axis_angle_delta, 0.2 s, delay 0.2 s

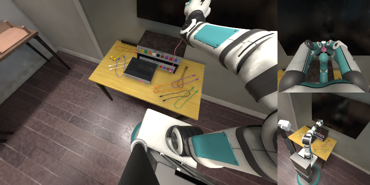R 668 159 1418, 100 3 5, 6 -57 -82, 19, tips 0 -16 147, 15 -5 147, 11 11 145, 12 -17 93, -14 -7 145. Base. Camera -3 210 1637, 39 16 -91, 37 -93 0

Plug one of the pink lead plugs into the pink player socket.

position: -0.1 0.2 -1.1; rotation: 0.00 0.76 -0.65 1.4; gripper: 0.4; thumb: 0.0 0.0 0.0; index: 0.0 0.0 0.0; middle: -1.1 -1.0 -0.8; ring: 0.0 0.0 0.0; little: 1.4 0.8 -0.9
base: 0.0 0.0 0.0
